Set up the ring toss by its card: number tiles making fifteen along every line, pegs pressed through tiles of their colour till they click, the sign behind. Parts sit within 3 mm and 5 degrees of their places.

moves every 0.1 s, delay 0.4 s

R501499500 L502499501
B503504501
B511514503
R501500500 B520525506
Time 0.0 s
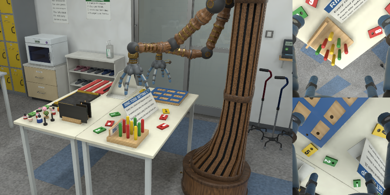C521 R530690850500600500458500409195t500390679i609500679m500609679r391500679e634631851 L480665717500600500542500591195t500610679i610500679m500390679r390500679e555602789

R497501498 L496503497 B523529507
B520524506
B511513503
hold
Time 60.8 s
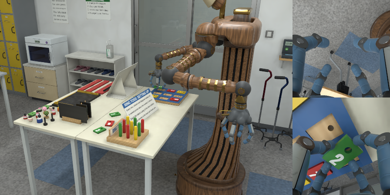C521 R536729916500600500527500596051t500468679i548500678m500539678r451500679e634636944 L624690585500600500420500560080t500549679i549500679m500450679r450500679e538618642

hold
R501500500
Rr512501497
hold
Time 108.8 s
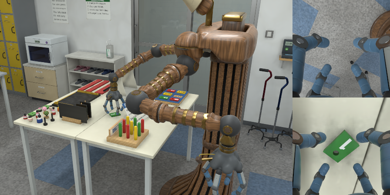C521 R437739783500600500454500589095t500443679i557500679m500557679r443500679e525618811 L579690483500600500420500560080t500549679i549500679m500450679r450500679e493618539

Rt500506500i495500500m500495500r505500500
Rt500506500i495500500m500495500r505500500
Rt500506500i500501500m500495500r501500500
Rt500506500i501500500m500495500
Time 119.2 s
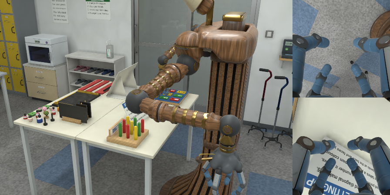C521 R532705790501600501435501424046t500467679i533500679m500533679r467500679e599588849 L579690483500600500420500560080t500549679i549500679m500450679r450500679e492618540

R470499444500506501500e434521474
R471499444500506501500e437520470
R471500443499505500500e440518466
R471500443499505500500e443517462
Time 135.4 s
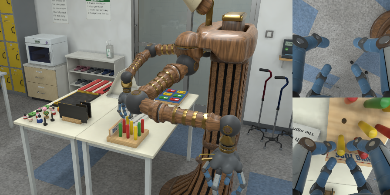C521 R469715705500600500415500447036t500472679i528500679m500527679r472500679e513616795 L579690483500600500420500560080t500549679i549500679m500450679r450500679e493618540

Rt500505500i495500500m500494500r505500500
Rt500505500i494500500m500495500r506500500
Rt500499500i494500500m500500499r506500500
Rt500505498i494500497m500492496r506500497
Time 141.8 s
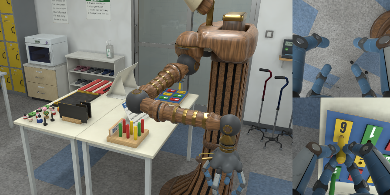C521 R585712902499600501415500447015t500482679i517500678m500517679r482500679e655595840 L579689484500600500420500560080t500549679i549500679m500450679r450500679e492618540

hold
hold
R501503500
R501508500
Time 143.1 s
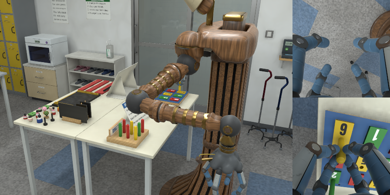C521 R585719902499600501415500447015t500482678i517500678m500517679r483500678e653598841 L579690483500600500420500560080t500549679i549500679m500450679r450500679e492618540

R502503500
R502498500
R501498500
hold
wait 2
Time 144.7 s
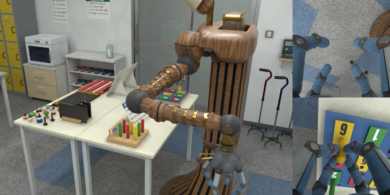C521 R585718902499600501415500447021t500479679i520501678m500520679r480500679e653598840 L579689484500600500420500560080t500549679i549500679m500450679r450500679e492618540

R489475472e505476496
R483486459499500500500e503482497
R479495449e501487498
R478499444e499489499
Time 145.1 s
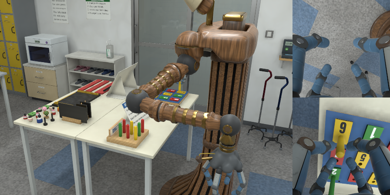C521 R584710900499600501415500448045t500468679i532501678m500532678r468500678e655590839 L579689484500600500420500560080t500549679i549500679m500450679r450500679e492618540

R477500441e494490501
R476500441e490492503
R476500440e489496504
R476500440e485498506
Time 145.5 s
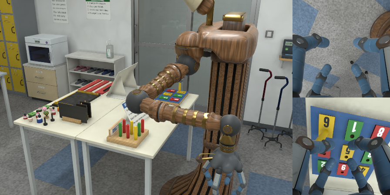C521 R576705881500600501415500448046t500467678i533501678m500533678r468500678e656583838 L579689483500600500420500560080t500549679i549500679m500450679r450500679e492618540

R476500441e483501507
R476500442e479503508
R476500441e474505510
R476499441
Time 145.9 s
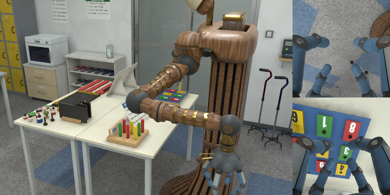C521 R565705855500600501415500448046t500467678i533501678m500533678r468500678e652580840 L579689483500600500420500560080t500549679i549500679m500450679r450500679e492618540

R476500441
R477501441
R477500441499499500500e453515510
R476500441
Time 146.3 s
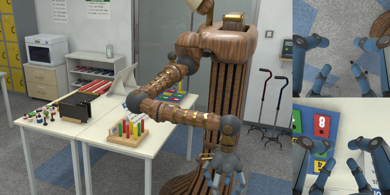C521 R554705829500600501415500448046t500467678i533501678m500533678r468500678e641582844 L579689483500600500420500560080t500549679i549500679m500450679r450500679e492618540

R476499441
R476499441499500500500
R477500441e436523500
R477500442e432523494
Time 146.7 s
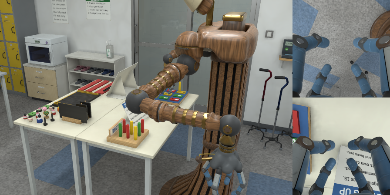C521 R543705803500600501415500447046t500467678i533501678m500533678r468500678e621589849 L579690483500600500420500560080t500549679i549500679m500450679r450500679e492619540

R477500442e432525489
R477500441e430526482
R477500441e430523477
R476499442e432522471
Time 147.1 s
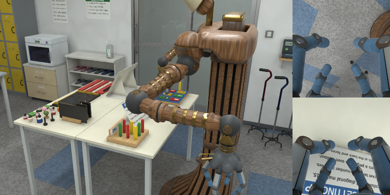C521 R531705777500600500415500447046t500467678i533501678m500533678r468500678e593600849 L579689483500600500420501560080t500549679i549500679m500450679r450500679e492618540

R476499442e434519466
R477500441e437519461
R477500441e441517457
R477499442e446515454
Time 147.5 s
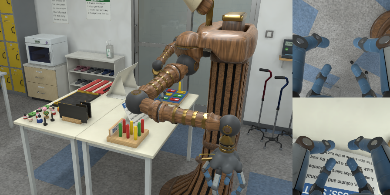C521 R520705751500600500415501447046t500467678i533501678m500533678r468500678e561610839 L579690483500600500420501560080t500549679i549500679m500450679r450500679e492618540

R477499442e450512451
R478500443e455511449
R480499448e463508453
R482499456e471506459
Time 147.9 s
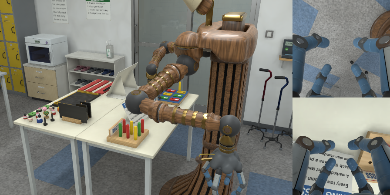C521 R509705725501600500415501447046t500467678i533501678m500533678r468500678e534617820 L579690483500600500420501560080t500549679i549500679m500450679r450500679e492618540

R488499470e481504470
R494499483
R498499493
R500500499
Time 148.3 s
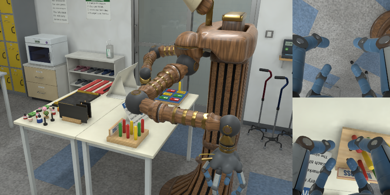C521 R499705700501600501415501447046t500467678i533501678m500533678r468500678e517621799 L579690483500600500420501560080t500549679i549500679m500450679r450500679e492618540

hold
hold
hold
hold
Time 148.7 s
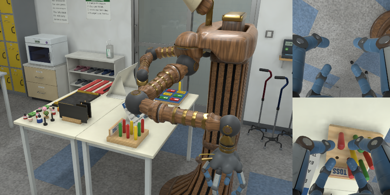C521 R496705693500600500415500447046t500467678i533501678m500533678r468500678e514622795 L579690483500600500420500560080t500549679i549500679m500450679r450500679e493618540

R502499501
hold
hold
hold
R501512501t500504500i496499500m500496500r504500500
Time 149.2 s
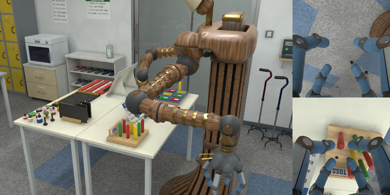C521 R496705693500600500415500447046t500467678i533501678m500533678r468500678e514622795 L579690483500600500420500560080t500549679i549500679m500450679r450500679e493618540

R501525501
R501528501t500504500m500496500r504500500
R502524501t500504500i496500500m500496500r504500500e501511496
R502516501t500504500i496500500m500496500r504500500
R501509501t500504500i496500500m500496500r504500500
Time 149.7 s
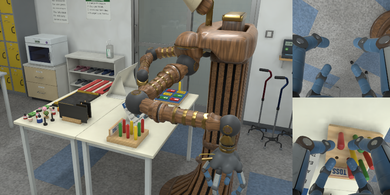C521 R496709693500600500415500447042t500469679i532500678m500531679r469500679e515625795 L579690483500600500420500560080t500549679i549500679m500450679r450500679e493618540

R501503500t500504500i496500500m500495500r505500500
Rt500504500i496500500m500495500r505500500
Rt500504500i496500500m500495500r505500500
Rt500504500i496500500m500495500r505500500
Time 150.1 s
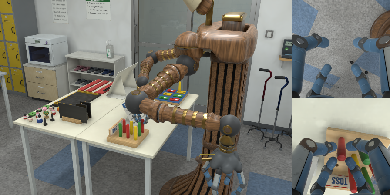C521 R496718694500600500415500447034t500474679i528500679m500527679r473500679e516628794 L579690483500600500420500560080t500549679i549500679m500450679r450500679e493618540

Rt500504500i495500500m500495500r505500500
Rt500502500i495500500m500495500r505500500
Rt500501500i499500500m500498499r501500499
Rt500508495i489500493m500487492r513500492
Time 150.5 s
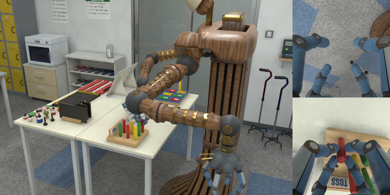C521 R496719694500600500415500447022t500480679i523500679m500521679r479500679e516629794 L579690483500600500420500560080t500549679i549500679m500450679r450500679e493618540

Rt500517490i477500486m500476485r524500485
R501499500t500522486i470500480m500469479r531500479
R501492500
R501484501r529500480
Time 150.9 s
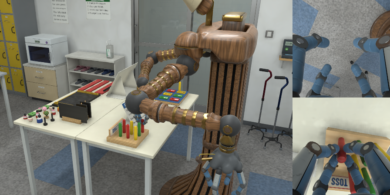C521 R496719694500600500415500447019t500481679i520500679m500519680r482500679e516629794 L579690483500600500420500560080t500549679i549500679m500450679r450500679e493618540

R502473503
R503467506e498480506
R505473515
R508485527
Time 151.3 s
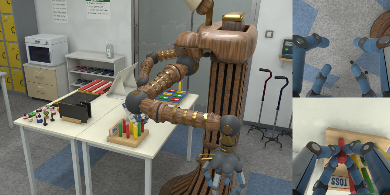C521 R496716693500600500415500447015t500483678i519500678m500518678r484500678e516627795 L579690483500600500420500560080t500549679i549500679m500450679r450500679e493618540

R513494541
R516498552e532491543
R518499558e539488546
R518499559e544489545
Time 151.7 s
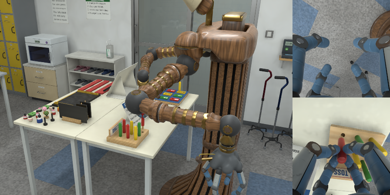C521 R497705698500600500415500447015t500483678i519500678m500518678r484500678e519621802 L579690483500600500420500560080t500549679i549500679m500450679r450500679e493618540

R518500559e548488543
R518500559e551484541
R518499559
R518500560
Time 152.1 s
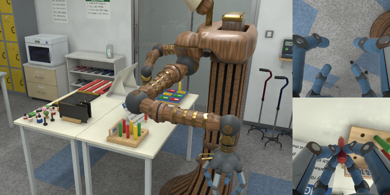C521 R504704721499600499415499447015t500483678i519500678m500518678r484500678e537617823 L579689483500600500420500560080t500549679i549500679m500450679r450500679e493618540

R519500560e557483527
R519499560e558481523
R518499559e557481518
R518500559e555481513
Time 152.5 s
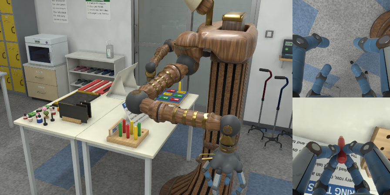C521 R512704747499600499415499447015t500483678i519500678m500518678r484500678e562610840 L579690483500600500420500560080t500549679i549500679m500450679r450500679e493618540

R518500559e555481510
R518499559e553483507
R518499560e551483503
R518500560501500500500e545483500
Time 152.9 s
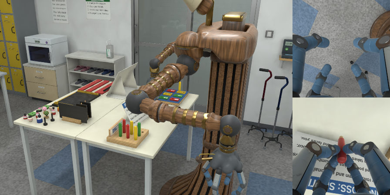C521 R520704773500600499415500447015t500483678i519500678m500518678r484500678e589602849 L579690483500600500420500560080t500549679i549500679m500450679r450500679e493618540

R518500560
R518499559
R518499559e534491495
R518500559e529491495
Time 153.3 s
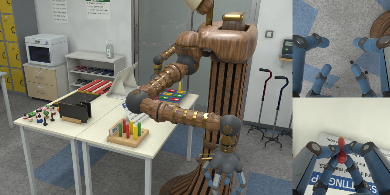C521 R527704800500600499415500447015t500483678i519500678m500518678r484500678e613594850 L579690483500600500420500560080t500549679i549500679m500450679r450500679e493619540

R518500559e526493495
R518499560e522495495
R518500559e517499496
R518499559e516499496
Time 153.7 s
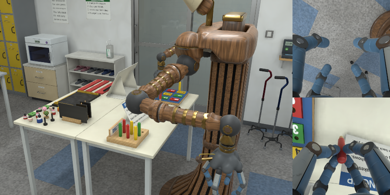C521 R535704826500600500415500447015t500483678i519500678m500518678r484500678e629590848 L579690483500600500420500560080t500549679i549500679m500450679r450500679e492619540

R518500559e512503497
R518500559e508505498
R517498559e505506499
R518500558e502509500
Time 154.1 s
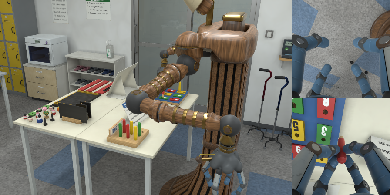C521 R543704852500600499415500447015t500483678i519500678m500518678r484500678e637589846 L579689483500600500420500560080t500549679i549500679m500450679r450500679e492618540

R518500558i471501480m501470479r528499481e498509501
R518500558e494509502
R517501555e490509503
R515503550e487512504
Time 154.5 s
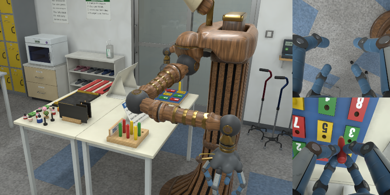C521 R550704878500600499415499447015t500483678i519500678m500518678r484500678e640592845 L579689483500600500420500560080t500549679i549500679m500450679r450500679e492618540

R511504538e488513503
R507503525e491508502
R504503512e495505501
R501501503e497502501
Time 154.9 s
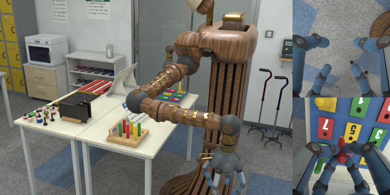C521 R558705903500600499415499447015t500483678i518500678m500517678r484500678e636598847 L579689484500600500420500560080t500549679i549500679m500450679r450500679e492618540

Re498499501
R501500499
hold
hold
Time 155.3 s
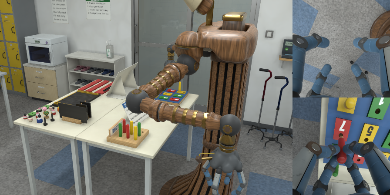C521 R561707913500600499415500447015t500483678i518500678m500517678r484500678e633601847 L579689484500600500420500560080t500549679i549500679m500450679r450500679e492618540

hold
R500499499
hold
R499498498
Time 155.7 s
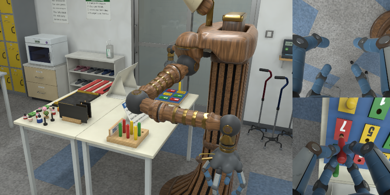C521 R561707913500600500415500447015t500483678i518500678m500517678r484500678e634600847 L579689484500600500420500560080t500549679i549500679m500450679r450500679e492619540

hold
hold
Rm502470480r528500481
hold
R501502499
